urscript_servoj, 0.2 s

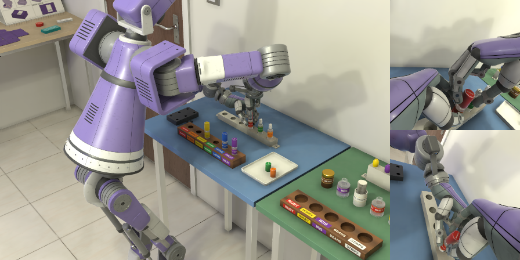R joints 120 38 -131 105 57 -23 47, 496 -89 907, -1 0 -100, 72 69 -1, 21, tips 15 29 124, 24 64 125, 6 65 125, -10 41 59. L joints 65 25 -71 73 113 -26 0, 503 -82 869, -33 -78 -53, -92 38 0, 14, tips 15 -31 124, 24 -60 125, 7 -60 126, -10 -43 56. Torso joints 478. Base. Camera -742 -1316 1868, 53 68 -51, 78 -63 -3
servoj([2.0892, 0.6686, -2.2882, 1.8336, 0.9887, -0.3966, 0.8150]) # right
rq_move(200) # right
set_thumb([0.015, 0.029, 0.124]) # right
set_index([0.024, 0.064, 0.125]) # right
set_middle([0.006, 0.065, 0.125]) # right
set_ring([-0.010, 0.041, 0.059]) # right
servoj([1.1422, 0.4335, -1.2475, 1.2667, 1.9750, -0.4572, 0.0023]) # left
rq_move(218) # left
set_thumb([0.015, -0.031, 0.124]) # left
set_index([0.024, -0.060, 0.125]) # left
set_middle([0.007, -0.060, 0.126]) # left
set_ring([-0.010, -0.043, 0.056]) # left
set_torso([0.478])
set_base([0.000, 0.000, 0.0000])

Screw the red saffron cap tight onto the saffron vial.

servoj([2.2406, 0.5276, -2.5501, 1.7643, 1.4486, -0.0976, 0.3659]) # right
rq_move(202) # right
set_thumb([0.014, 0.029, 0.124]) # right
set_ring([-0.010, 0.042, 0.060]) # right
servoj([1.1409, 0.4323, -1.2475, 1.2655, 1.9754, -0.4575, 0.0012]) # left
rq_move(255) # left
set_thumb([0.017, -0.041, 0.122]) # left
set_index([0.022, -0.052, 0.123]) # left
set_middle([0.007, -0.055, 0.124]) # left
